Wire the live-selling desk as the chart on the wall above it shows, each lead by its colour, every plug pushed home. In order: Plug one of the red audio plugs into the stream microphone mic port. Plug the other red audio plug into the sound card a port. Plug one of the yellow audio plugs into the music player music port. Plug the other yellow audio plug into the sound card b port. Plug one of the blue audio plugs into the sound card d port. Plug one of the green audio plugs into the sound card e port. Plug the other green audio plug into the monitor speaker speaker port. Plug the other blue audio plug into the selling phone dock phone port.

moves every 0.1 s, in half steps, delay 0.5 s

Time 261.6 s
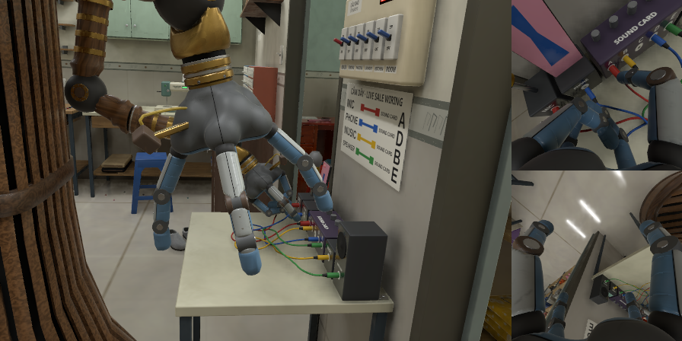C516 R499550373525597503490500600195t500390679i609500679m500609679r391500679e402448312 L531606523569571486509472404070t500562677i473500610m500473679r515500639e383525529

Lt500491503m500513492
Lt500484499m500513491
Lt500480496m500512491
Lt500478494m500512491
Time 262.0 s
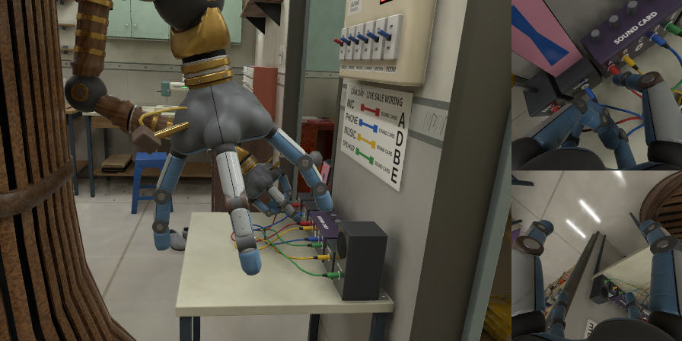C516 R499550373525597503490500600195t500390679i609500679m500609679r391500679e402448312 L531606523569571486509472404046t500553683i473500610m500487673r515500639e383525529

Lt500479493
Lt500480492
Lt500481492
Lt500484493m500507499
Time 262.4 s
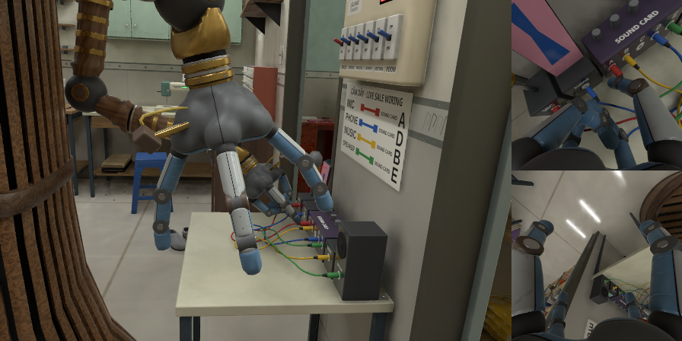C516 R499550373525597503490500600195t500390679i609500679m500609679r391500679e402448312 L531607523569571486509473404026t500538684i473500610m500492671r515500639e384525529

L498496499t500479487m500512491
Lt500481487m500514489
Lm501516487
Lt500483489
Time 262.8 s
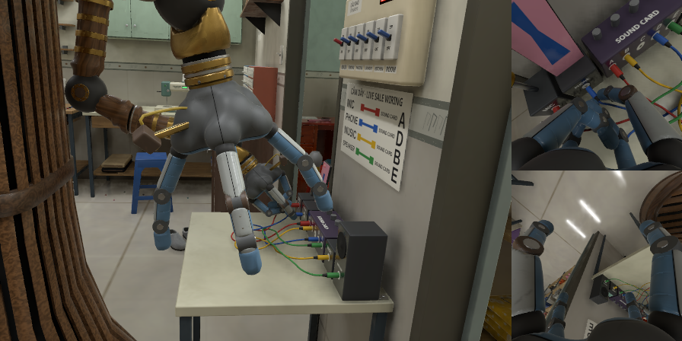C516 R499550373525597503490500600195t500390679i609500679m500609679r391500679e402447312 L531607523569571486509473404001t500512677i473500610m500492670r515500639e384525529

Lt500484489
hold
hold
hold
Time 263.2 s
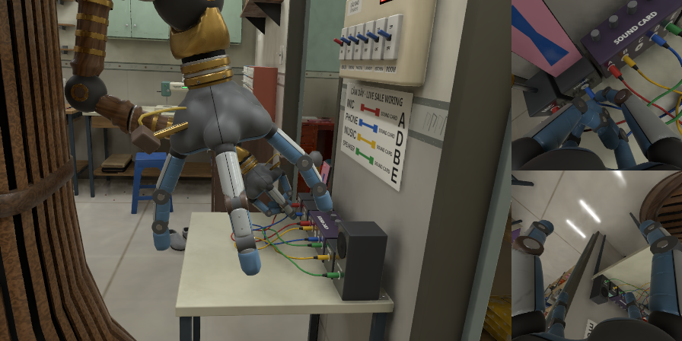C516 R498550373525597503490500600195t500390679i609500679m500609679r391500679e402448312 L531607523569571486509473404000t500509676i473500610m500490671r515500639e384525529

hold
L505500507
L512500513
L518498513
L524496513
L526496512
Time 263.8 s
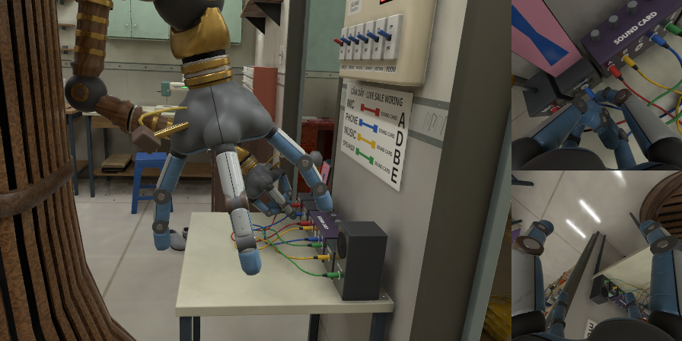C516 R499550373525597503490500600195t500390679i609500679m500609679r391500679e402448312 L531606523569571486509472404000t500509677i473500610m500490671r515500639e384525529

L526494512
L520496507
L519494506
hold
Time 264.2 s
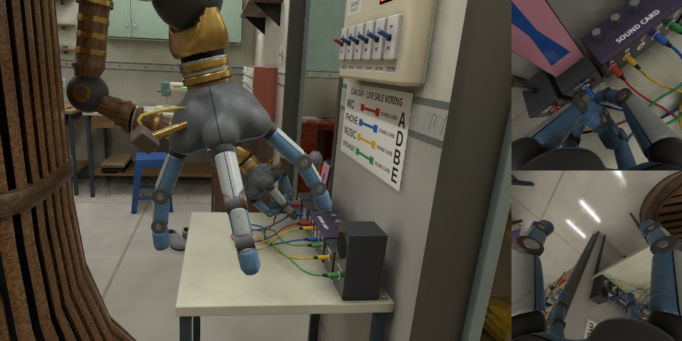C516 R498550373525597503490500600195t500390679i609500679m500609679r391500679e402448312 L532607523568572485508472404000t500509676i473500610m500490671r515500639e385525529

L517492504
L509494505
L502494507
L502496507
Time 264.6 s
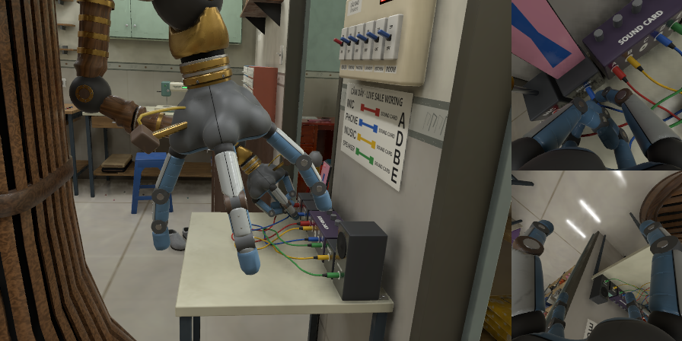C516 R498550373525597503490500600195t500390679i609500679m500609679r391500679e402448312 L533607524568572485508472404000t500509676i473500610m499490670r515500639e386526530

L503496505
hold
hold
Lt500511502m500494500
Lt500511503
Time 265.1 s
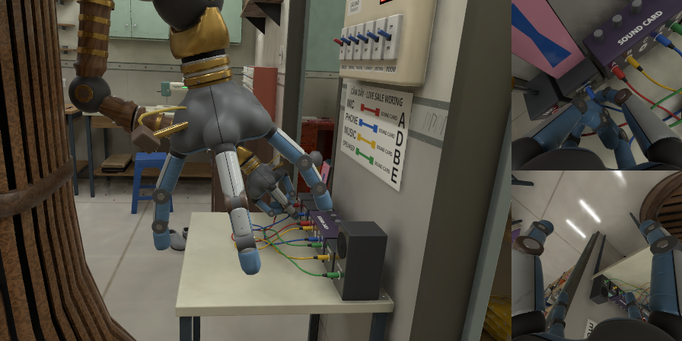C516 R499550373525597503490500600195t500390679i609500679m500609679r391500679e402448312 L533607524568571485508472404000t500509676i473500610m500490671r515500639e386525529

Lt500511503m500494500
Lt500511502m500490503
Lt500511502m500486507
Lt500504500m500492505
Lt500497497m500497503
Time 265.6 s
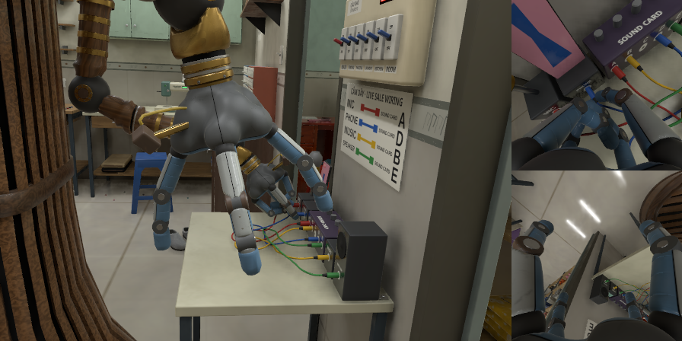C516 R499550373525597503490500600195t500390679i609500679m500609679r391500679e402448312 L533607524569571486508472404005t500513677i473500610m500488670r515500639e386525530

Lt500495497m500499503
Lt500495497
Lt500495496
Lt500496497
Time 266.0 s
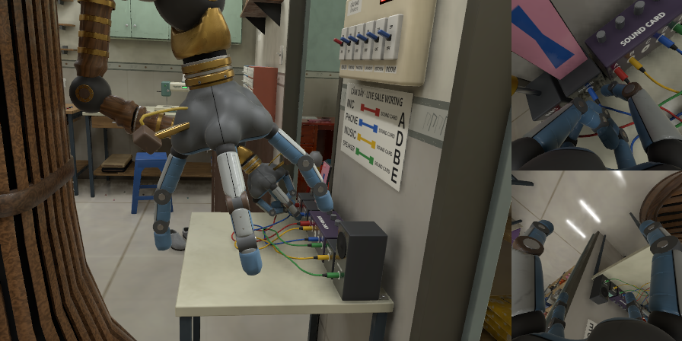C516 R499550373525597503490500600195t500390679i609500679m500609679r391500679e402448312 L534607524569571486509472404029t500526680i473500610m500478673r515500639e386525530

Lt500499499
L496498502t500499498
L492496503t500500498
L486492504
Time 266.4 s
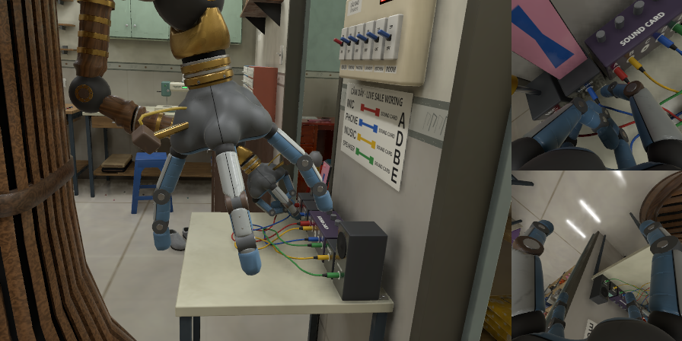C516 R499550373525597503490500600195t500390679i609500679m500609679r391500679e402448312 L534607524569571486509472404030t500523677i473500610m500473678r515500639e386525529

L476482503t500499498
L466474502502500501500
L459468501505500507500t500498498
L456464499511502512500t500498498
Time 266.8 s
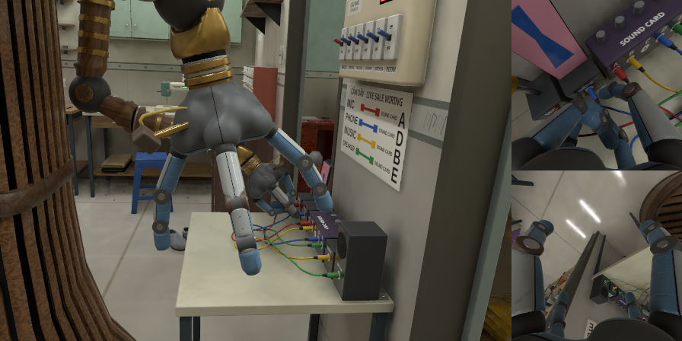C516 R499550373525597503490500600195t500390679i609500679m500609679r391500679e402448312 L533607524569571486509472404026t500519673i473500610m500473679r515500639e385525529

L456460493515504519500t500498498e478494494
L457458492519502524500t500498498e490498499
L457458492522502527500t500498498
L457458494523502525500t500499498
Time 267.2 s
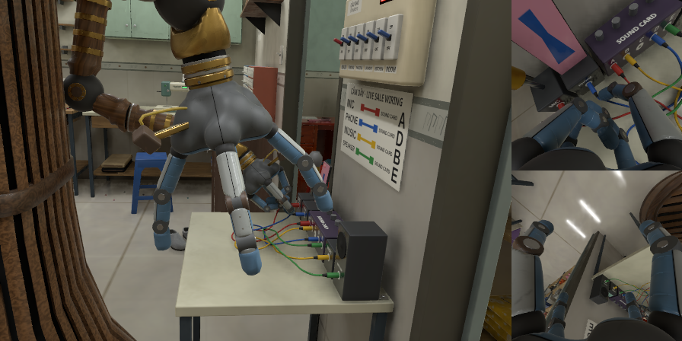C516 R499550373525597503490500600195t500390679i609500679m500609679r391500679e402448312 L529603525568572486509473404025t500518671i473500610m500473679r515500639e380524528

L466464497517502520500t500499498
L476476497511500515500
L487488499506500508500
L496496502
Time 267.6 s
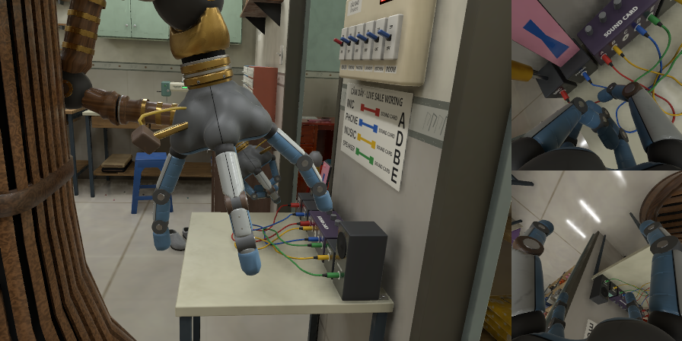C516 R498550373525597503490500600195t500390679i609500679m500609679r391500679e402448312 L517594523556583495510487401023t500515668i473500610m500473679r515500639e374523525

hold
Lt500500501
L497498500t500495497i515500535m500518484r487500518
L491492489499502502500t500501497i579500574m500511487r416500548
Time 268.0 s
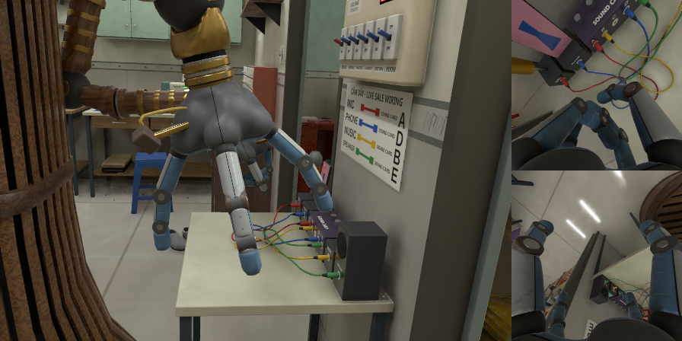C516 R499550373525597503490500600195t500390679i609500679m500609679r391500679e402448312 L510587522545589504510499400021t500514666i473500610m500473679r515500639e375523525

L482484479500506503500t500507497i659500553m500500490r341500515e494500513
L472472465500508503500t500512498i660500514m500491494r359501493e487498521
L463464454500510503500t500515499m500486497e483496514
L460462449500510506500t500515502i537500478m500484502r478500484
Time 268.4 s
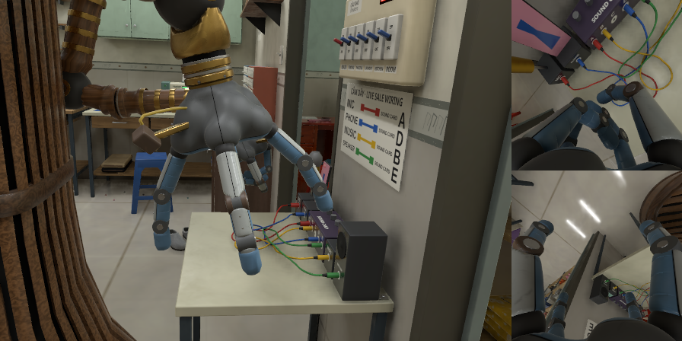C516 R499550373525597503490500600195t500390679i609500679m500609679r391500679e402448312 L510587522544590504509500400021t500514666i473500610m500473679r515500639e375523525

L459464446500512506500t500515508i510500492m500482511r495500495
L461462447499512504500t500518514m500482515r496500497
L460462449499512504500t500518511m500482511
L460462449500512506500t500518506m500483505
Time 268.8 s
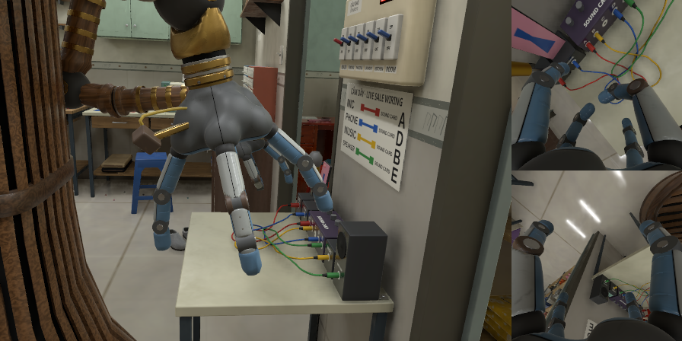C516 R499550373525597503490500600195t500390679i609500679m500609679r391500679e402448312 L506583516543590502505500400026t500523664i626500672m500478664r366500668e371522528

L460462449500510506500t500514502m500488501
L461462447500510506500t500507500
L461464450500512506500
L469470460499510504500
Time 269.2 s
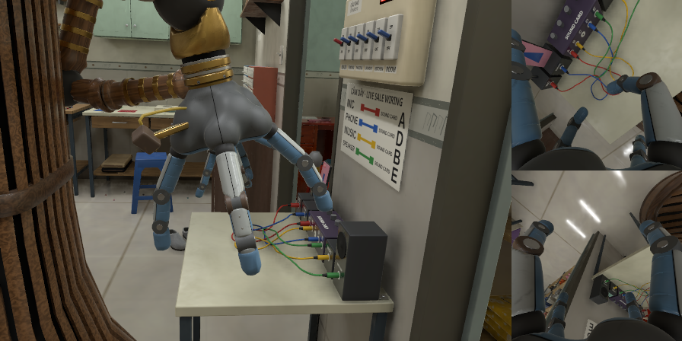C516 R499550373525597503490500600195t500390679i609500679m500609679r391500679e402448312 L497574503540592498496500400070t500544676i646500658m500455676r357500660e368521528

L478480473m500499500
L489490488499502502500
hold
hold
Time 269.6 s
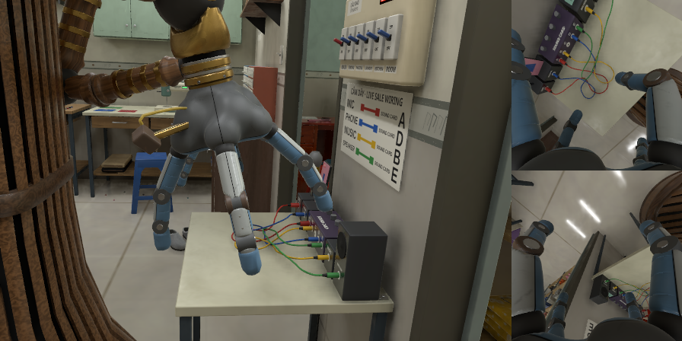C516 R499550373525597503490500600195t500390679i609500679m500609679r391500679e402448312 L489567493536593496488501401099t500560679i646500657m500442679r354500657e367521528

hold
hold
hold
hold
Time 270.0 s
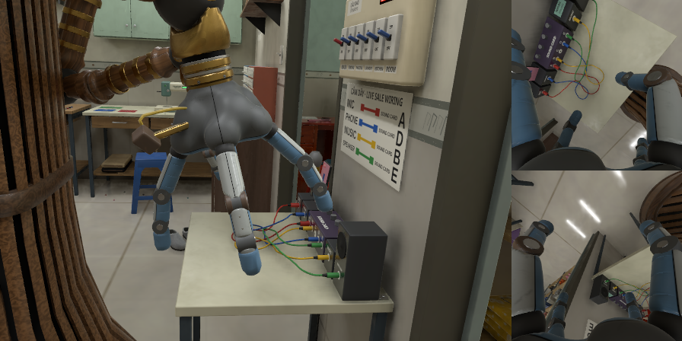C516 R498550373525597503490500600195t500390679i609500679m500609679r391500679e402448312 L484562486534594494483500401100t500560679i646500657m500440679r354500657e367521529

hold
hold
hold
hold
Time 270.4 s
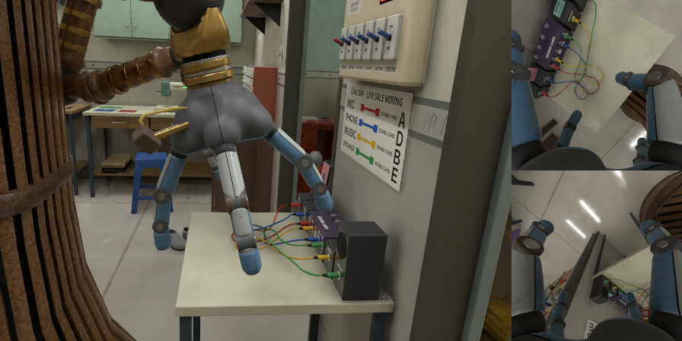C516 R499550373525597503490500600195t500390679i609500679m500609679r391500679e402448312 L485562486534594494483500401100t500560679i646500657m500440679r354500657e367521529

hold
hold
hold
hold
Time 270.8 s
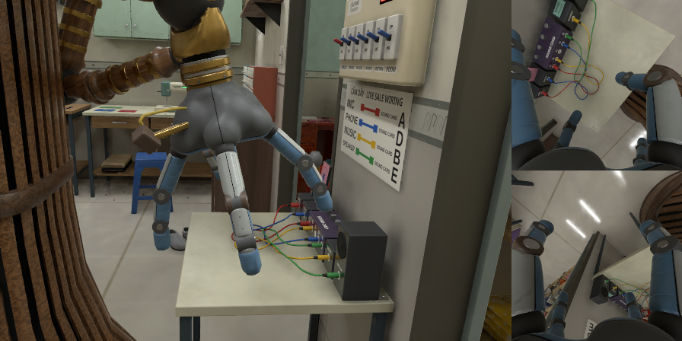C516 R499550373525597503490500600195t500390679i609500679m500609679r391500679e402448312 L485562486534594494483500401100t500560679i646500657m500440679r354500657e367521529

done
